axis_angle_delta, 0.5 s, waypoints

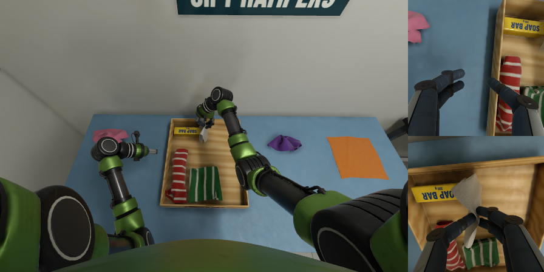R 612 -6 150, 0 0 -100, -1 -100 0, 0, tips 0 -9 143, 12 8 145, -12 8 145. L 441 276 173, 37 -2 -93, -1 -100 2, 40, tips 0 29 146, 12 -28 147, -12 -28 147. Base. Head 0 60. Camera 100 1 929, 49 0 -87, 0 -100 0

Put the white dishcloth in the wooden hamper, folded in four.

right position: 0.0 -9.3 -9.0; rotation: 1.00 -0.02 0.02 11.5; thumb: 0.0 0.7 -0.3; index: 0.0 -0.6 -0.3; middle: 0.0 -0.7 -0.2
left position: 0.0 0.0 0.0; gripper: 3.9; thumb: 0.0 0.0 0.0; index: 0.0 0.0 0.0; middle: 0.0 0.0 0.0
head: -0.1 0.0
